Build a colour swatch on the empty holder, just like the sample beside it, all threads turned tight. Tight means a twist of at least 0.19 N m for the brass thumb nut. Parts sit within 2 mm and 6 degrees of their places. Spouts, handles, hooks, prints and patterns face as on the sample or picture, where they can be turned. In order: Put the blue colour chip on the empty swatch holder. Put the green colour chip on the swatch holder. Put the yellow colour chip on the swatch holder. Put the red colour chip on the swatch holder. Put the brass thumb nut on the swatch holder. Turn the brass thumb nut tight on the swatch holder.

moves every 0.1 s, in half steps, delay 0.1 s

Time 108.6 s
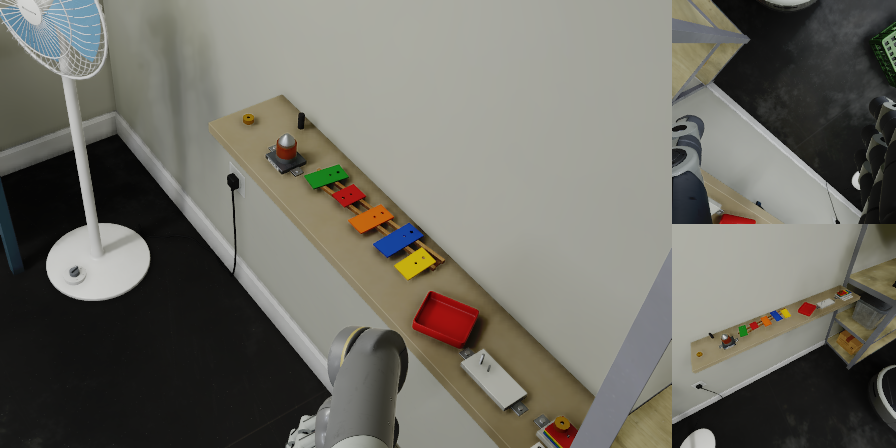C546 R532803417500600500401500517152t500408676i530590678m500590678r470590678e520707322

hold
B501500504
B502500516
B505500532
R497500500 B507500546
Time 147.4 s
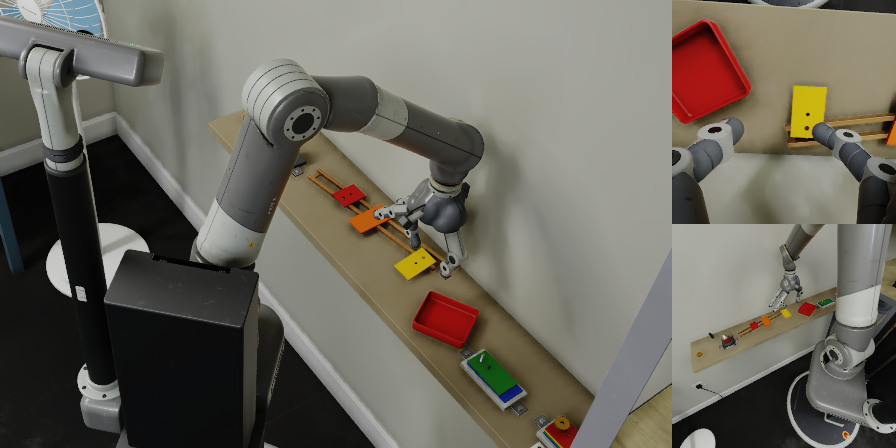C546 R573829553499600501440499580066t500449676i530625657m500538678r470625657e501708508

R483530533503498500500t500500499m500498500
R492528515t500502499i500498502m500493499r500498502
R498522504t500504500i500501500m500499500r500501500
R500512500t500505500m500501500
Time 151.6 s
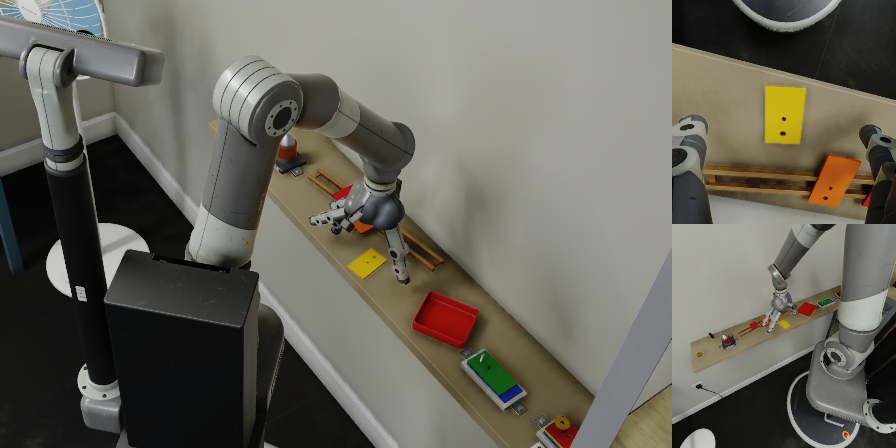C546 R546838559500600500426500567152t500411677i530624657m500589678r470624657e492705506

Rt500501499m500495500
Rt500511499m500488500
Rm500488500
Rt500510499m500489499
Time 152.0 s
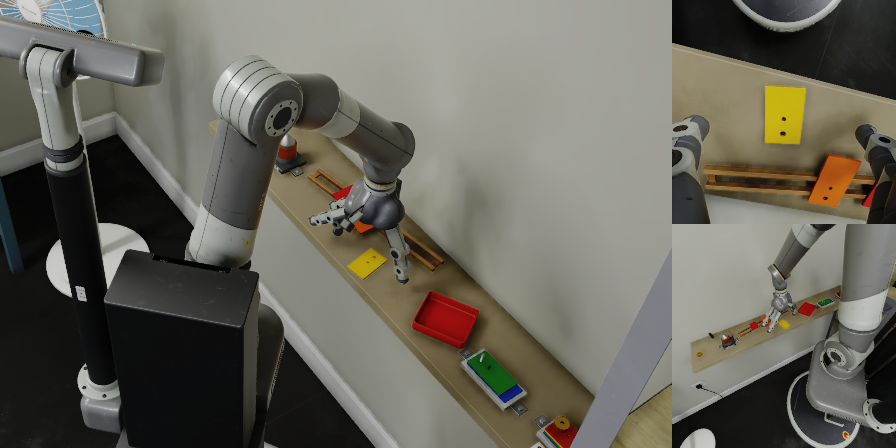C546 R546838559500600500426500567143t500415677i530624657m500581678r470624657e492705506

Rt500508500m500489500
Rt500508500m500488500
Rt500507500m500488500
Rt500507499m500488500
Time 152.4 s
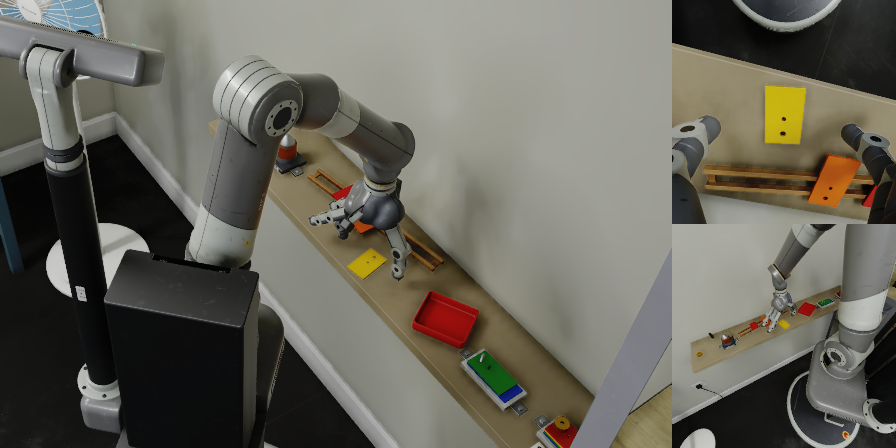C546 R546838559500600500426500567118t500425676i530624657m500567678r470624657e492705506

Rt500507499m500488500
Rt500508500m500488500
Rt500509500m500488499
Rt500509500m500488493
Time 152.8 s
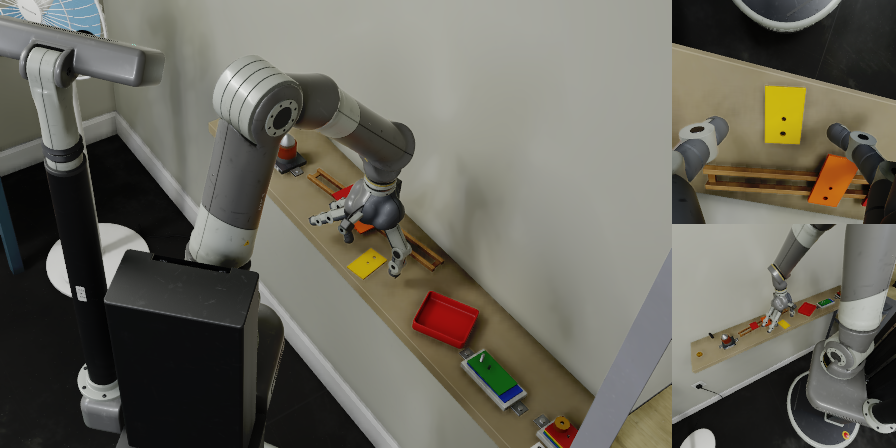C546 R546838559500600500426500567098t500432676i530624657m500554678r470624657e492705506

Rt500510500m500488488
Rt500510500m500489484
Rt500510500m500496493
Rt500509498m500497494
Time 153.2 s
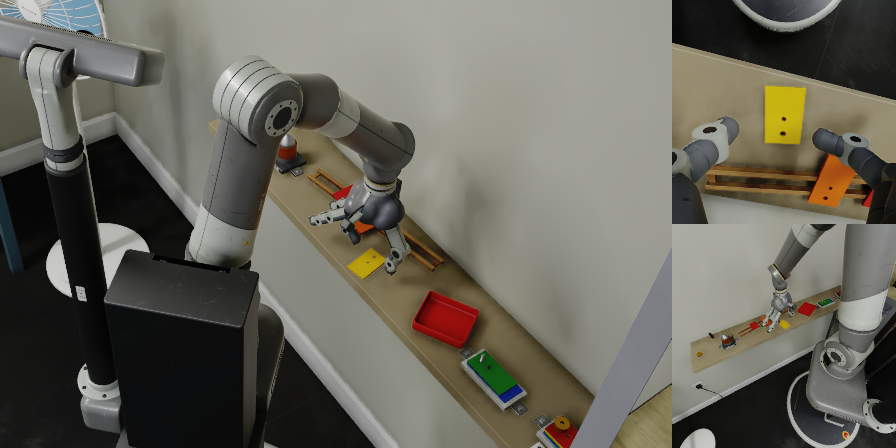C546 R546838559500600500426500567068t500444676i530624657m500536663r470624657e492705506

Rt500512491
Rt500512487
Rt500511485m500501500
Rt500506497i500499500m500497499r500499500
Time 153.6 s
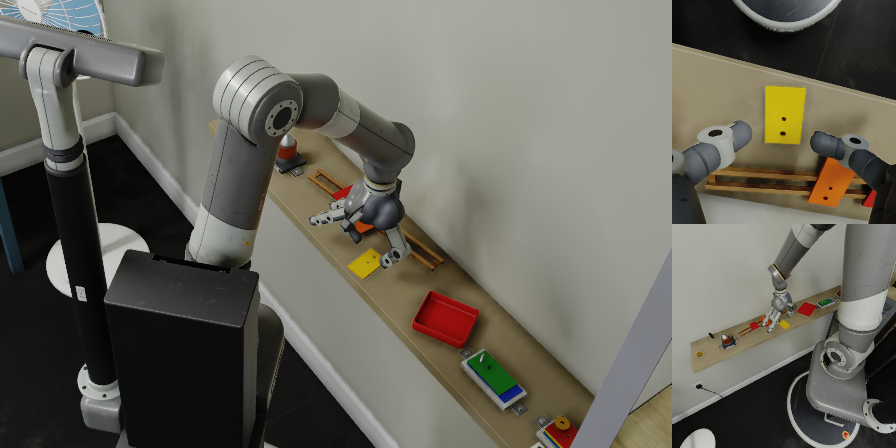C546 R546838559500600500426500567052t500459666i530624657m500534660r470624657e492705506

Rt500498502i500500499m500501500r500500499
Rt500500498m500501500
Rt500501498m500499500
Rt500502500i500502498m500494499r500502498
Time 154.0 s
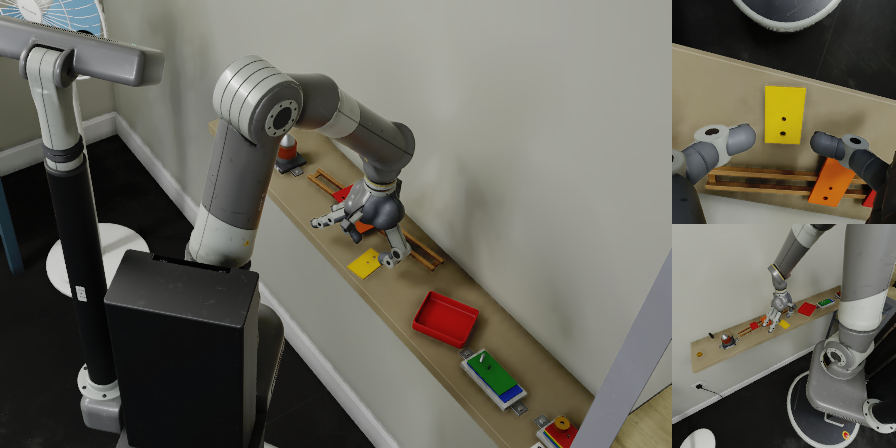C546 R546838559500600500426500567049t500463662i530619662m500534660r470619662e492705506

Rt500500498i500505495m500501500r500505495
hold
hold
R500508500t500500498
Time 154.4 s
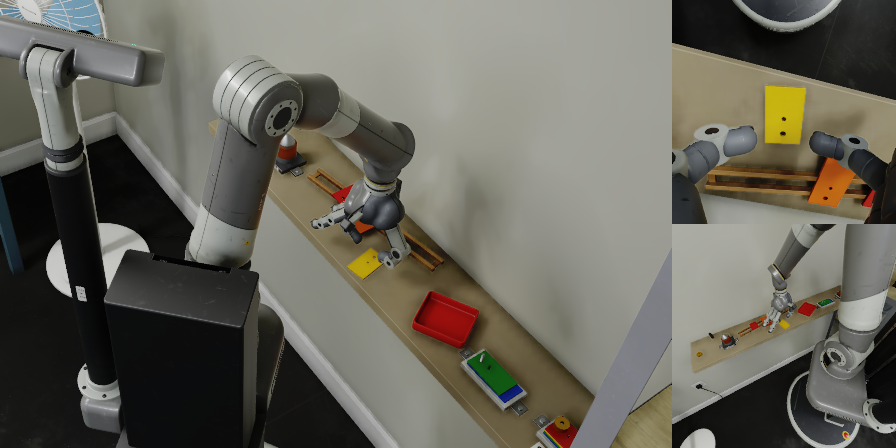C546 R546838559500600500426500567047t500463659i530619662m500534660r470619662e492705506

R498516501
R498526501
R498530501502500499500
R500526500
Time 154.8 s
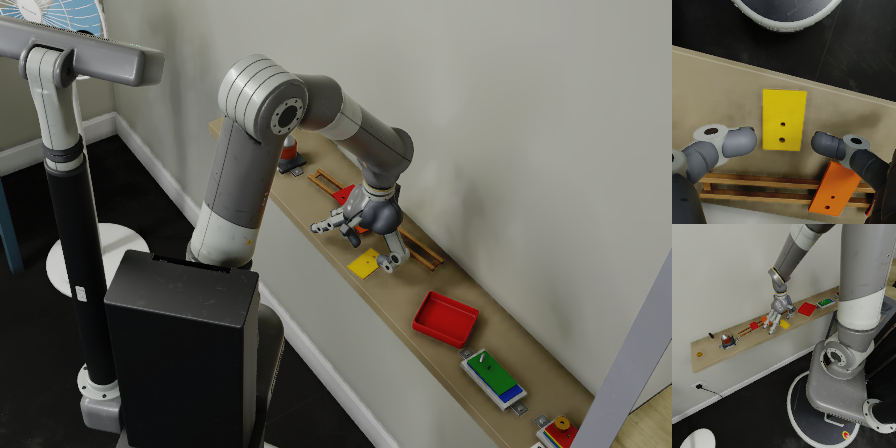C546 R546842559500600500426500567048t500464658i530619662m500535660r470619662e493706508

R500518500
R499516498
R499514498
R500512500
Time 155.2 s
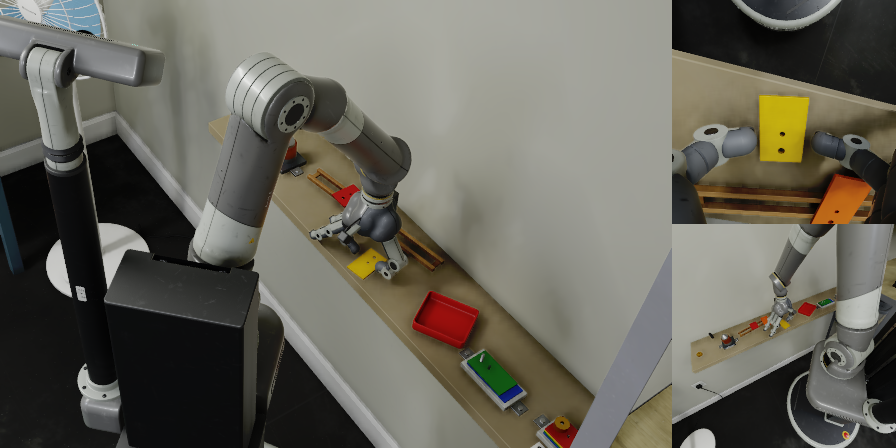C546 R545846559500600500426500567048t500464658i530619662m500535660r470619662e496707510

R500510500
R500506500
Rt500503500m500496500
R500502500500502500500t500504500m500495500
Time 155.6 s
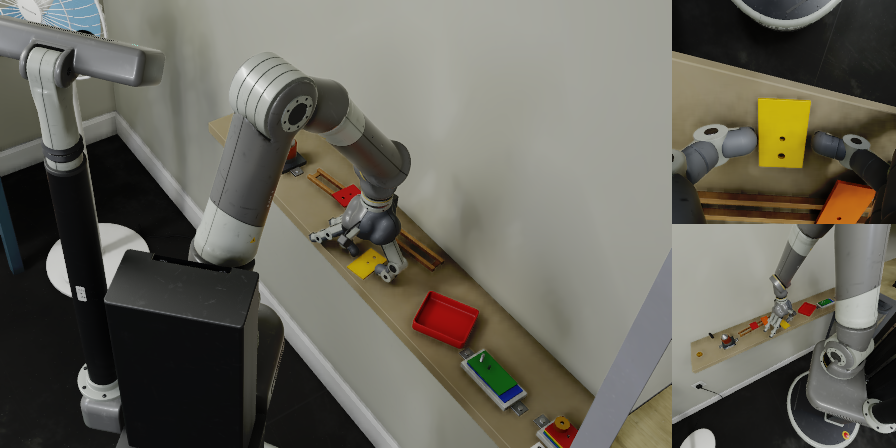C546 R545848559500600500426500567048t500464658i530619662m500535660r470619662e497707511

hold
Rt500505500m500495500
Rt500506500m500495500
Rt500501500m500499500
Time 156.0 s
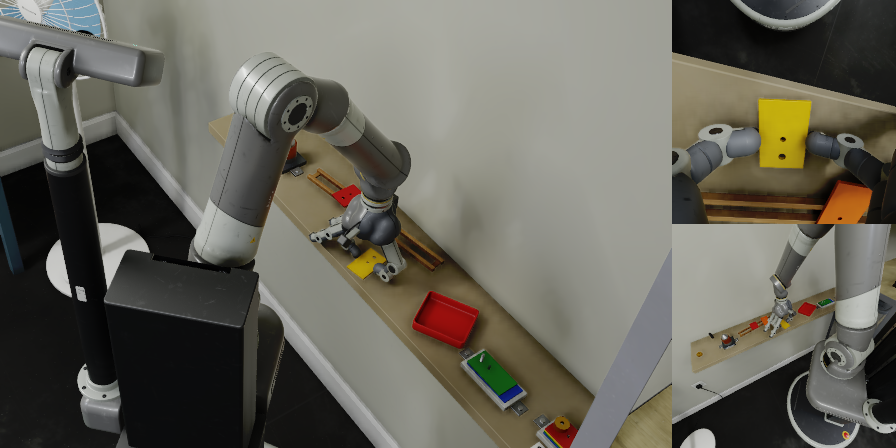C546 R545848559500600501426500568038t500468658i530619662m500529660r470619662e497707511

Rt500502499i500504497m500496498r500503497
Ri500501500m500495498r500499500
Rt500503499i500498502r500498502
Ri500495504r500498502
Rr500497502
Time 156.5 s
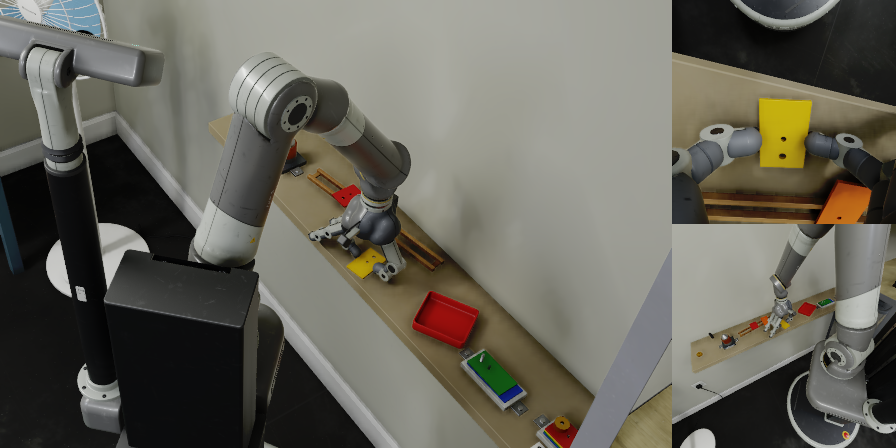C546 R545848559500600501426499568037t500468658i530619662m500529659r470618663e497707511

R502500499t500504499i500497502
R502490499i500498501r500498502
R503476500i500498502m500495499r500495503
R502464499500512500500t500504498i500496503m500494498r500496503
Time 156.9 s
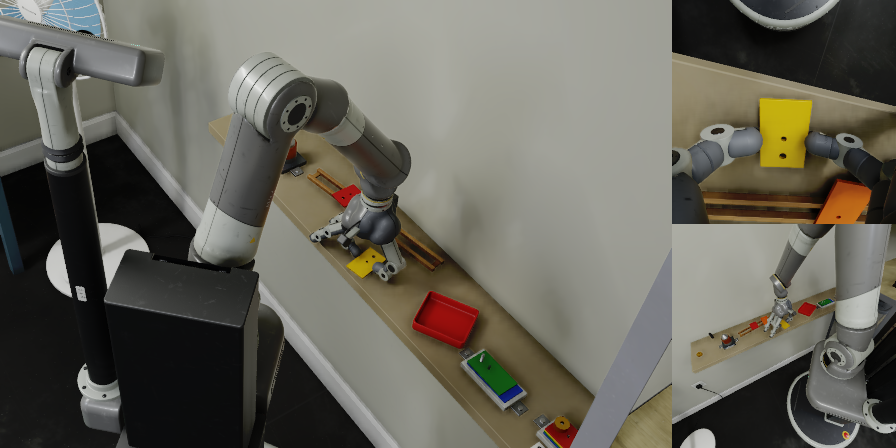C546 R545847559500600501427499568037t500469658i530615665m500529660r470617664e496707511

R503458495500528500500t500505498i500495503m500493498r500496503
R508458491498544501500i500497502m500492497r500494504
R512462487498558501500t500506498i500496502m500491497r500495503
R516466481500566500500i500494503m500490496r500496503
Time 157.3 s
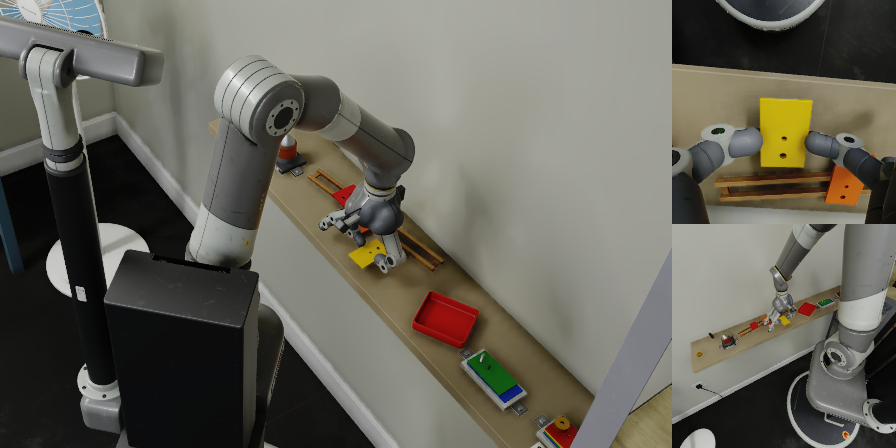C546 R546838558500600501442499581037t500469658i530611668m500529660r470611668e492705506

R517470477500568500500t500507497i500493504m500489496r500495503
R522474473500568500500i500492504m500488496r500495503
R525478474498568501500t500508496i500493504m500487495
R525482471498570501500i500493504r500496502
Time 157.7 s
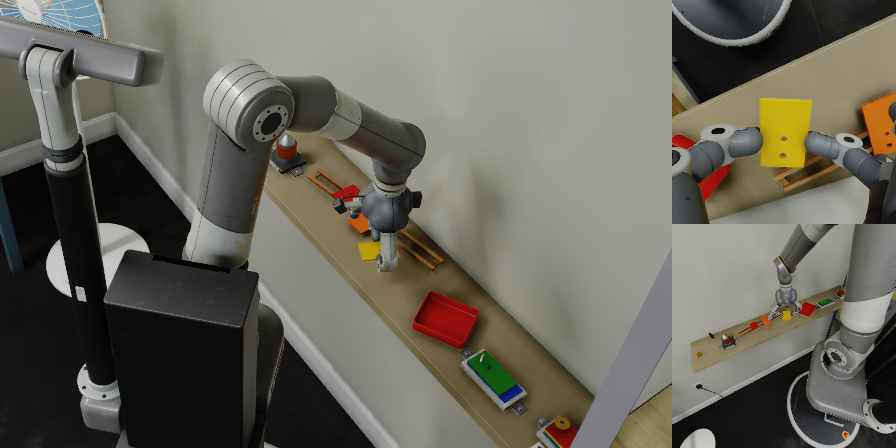C546 R550832554500600501484499599037t500469658i530605671m500529660r470606671e489704502

R526486469500568500500i500495503r500495502
R526488469500568500500
R528488468500568500500i500497501r500495502
R528490468500568500500r500495502
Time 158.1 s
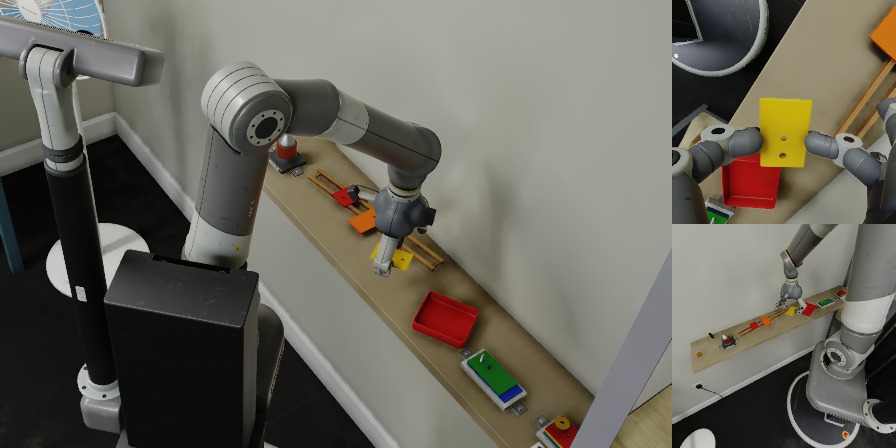C546 R556828546500600501543499590037t500469658i530597676m500529660r470599674e488704500

R527494467500568500500
R525496468499568498500
R528496468497570500500
R528496468500568500500
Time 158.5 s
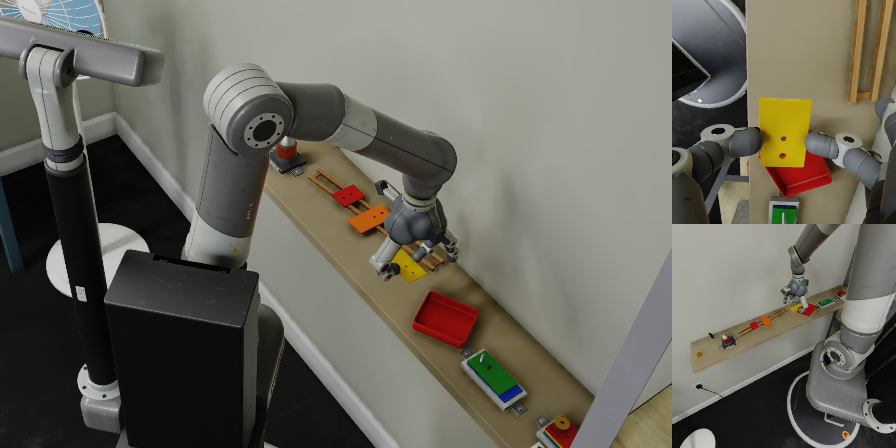C546 R562826539501600500583499556037t500469658i530594676m500529660r470595676e489704499

R528496468500568500500
R527498467500568500500
R528500468500568500500
R528500468500568500500
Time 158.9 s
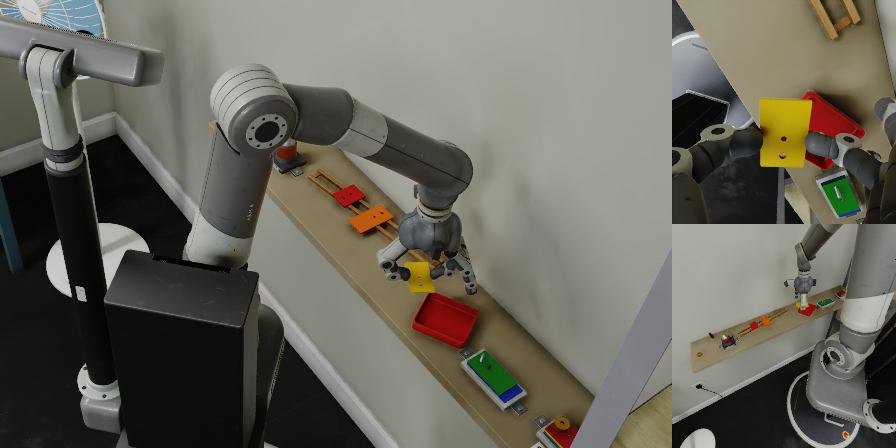C546 R569826532500600500600500505037t500469658i530594676m500529660r470595676e491704500

R527498467500568500500
R527498467499570498500
R528500468499568498500
R528502468500568500500
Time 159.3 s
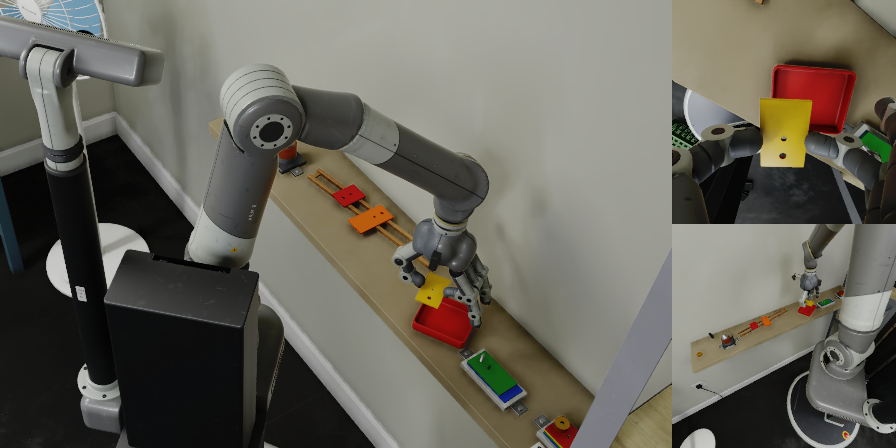C546 R575825524500600500588500453037t500469658i530594676m500529660r470595676e494705500

R528502468500568500500
R530500467499568498500
R527500467499568498500
R527500467500568500500e520504502
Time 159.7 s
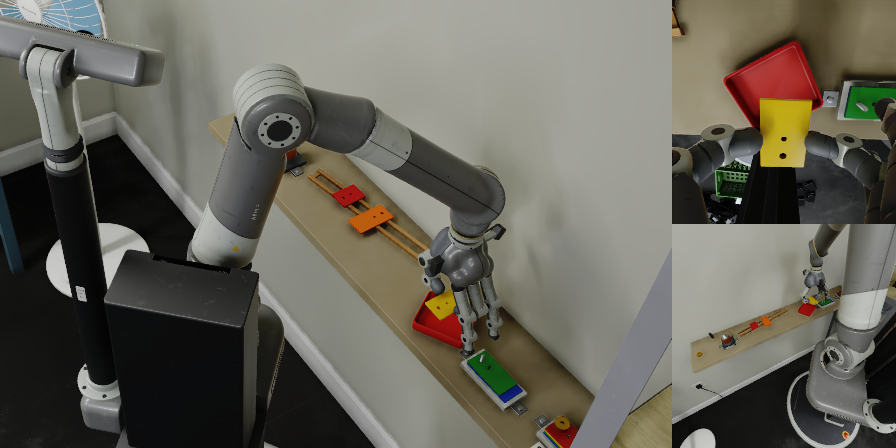C546 R581826517500600500552500415037t500469658i530594676m500529660r470595676e498706502

R528500468500570500500
R528502468500570500500
R528502468500568500500
R527502467499568498500
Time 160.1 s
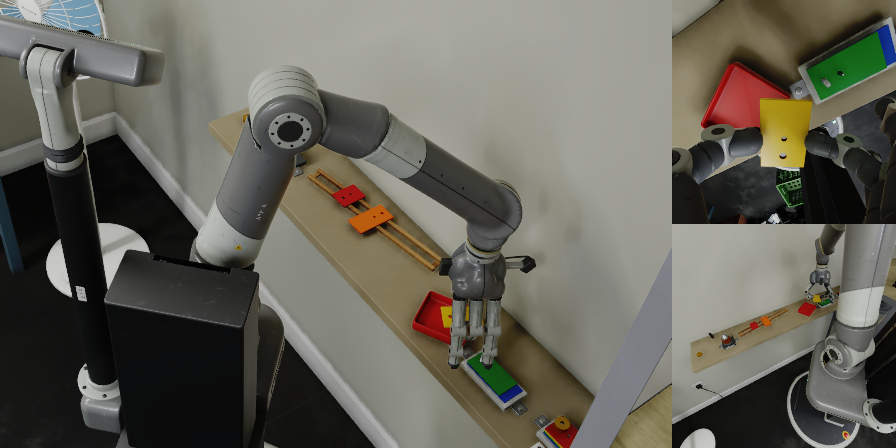C546 R586826510499600500507500400037t500469658i530594676m500529660r470595676e502707504

R528500468499568498500
R528502468500568500500
R528504468500564500500
R526504469500558500500
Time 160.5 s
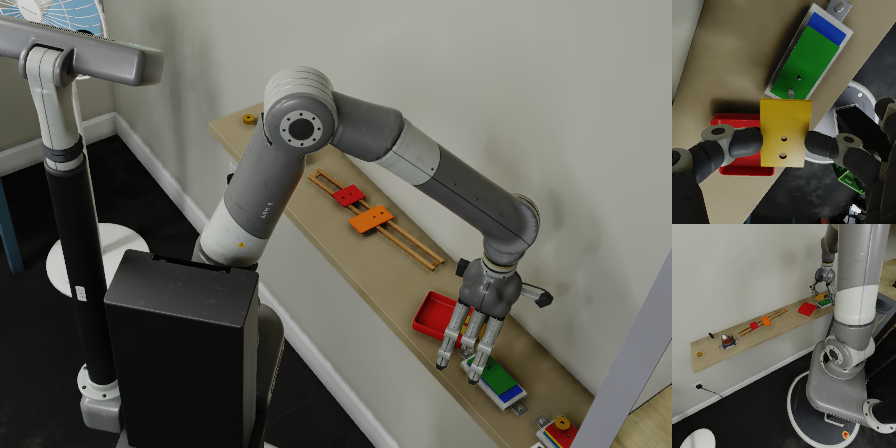C546 R593826502499600500450500414037t500469658i530594676m500529660r470595676e508709507

R523504472499548498500
R522508473499532498500
R519512476500518500500
R511514485500508500500
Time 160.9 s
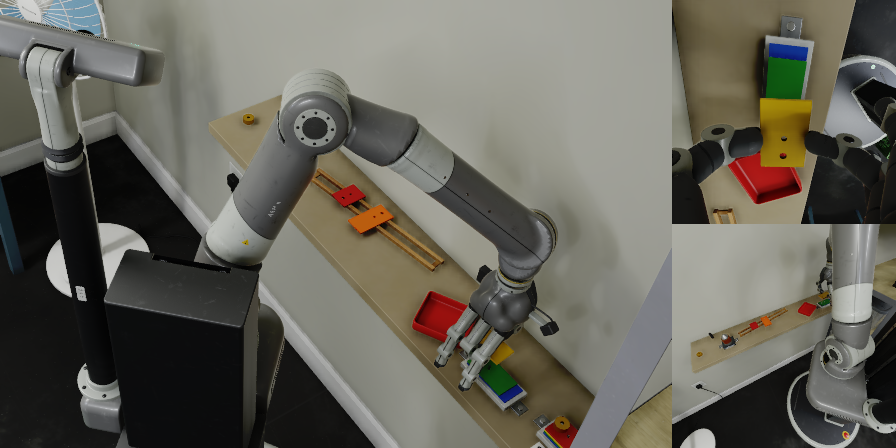C546 R599828496499600500422499438037t500469658i530594676m500529660r470595676e513712510

R503516495
R500510500
hold
R498500501500500500500
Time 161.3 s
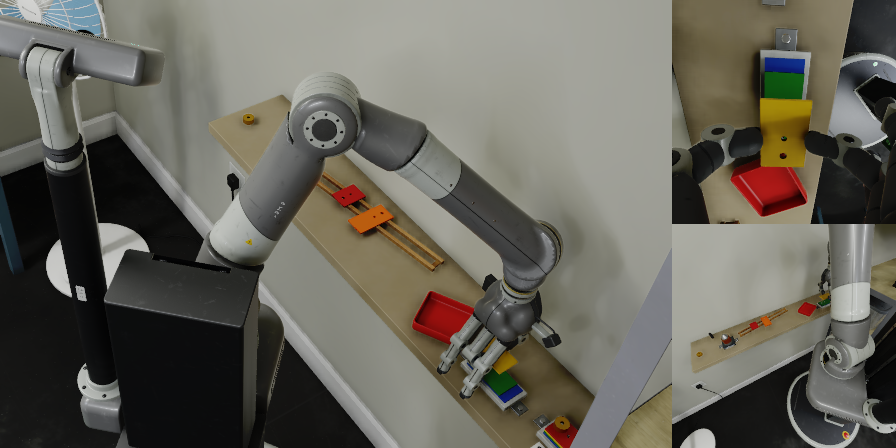C546 R600831494499600500420499441037t500469658i530594676m500529660r470595676e516713510

hold
R500500500
hold
R500502500
R500504500
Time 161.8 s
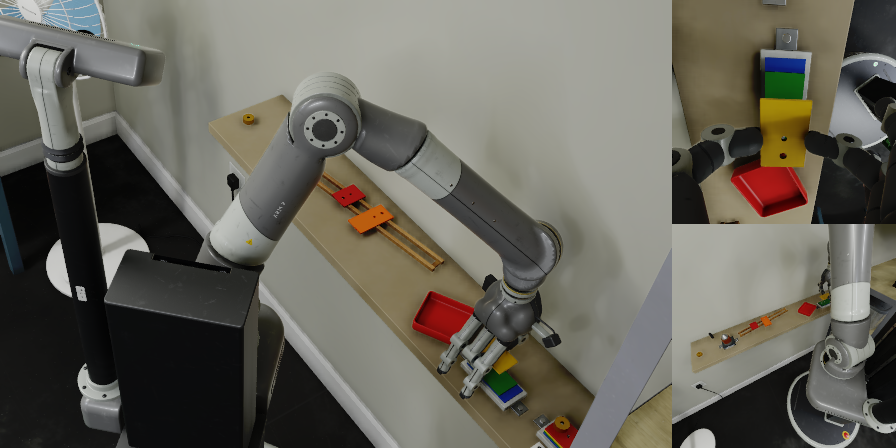C546 R600831494499600500420499441037t500469658i530594676m500529660r470595676e516713510

R500510500
R501516502498500501500
R501518502
R501518502498500501500
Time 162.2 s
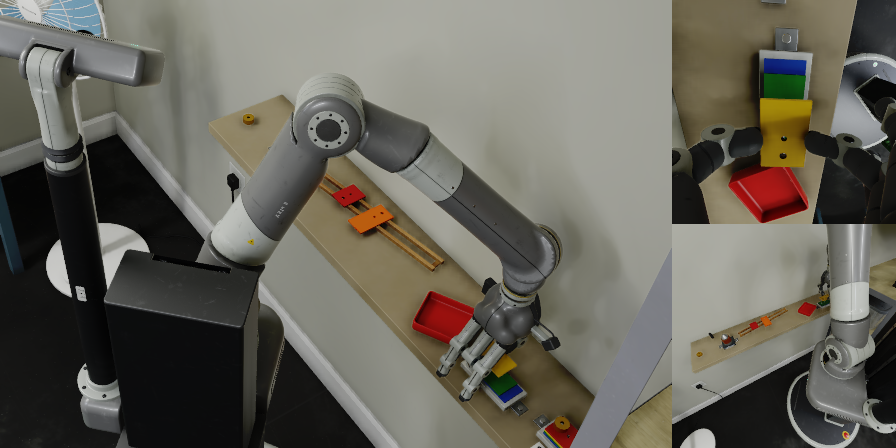C546 R601834494499600499420498440037t500469658i530594676m500529660r470595676e518714511

R500514500498500501500e510504499
hold
hold
hold
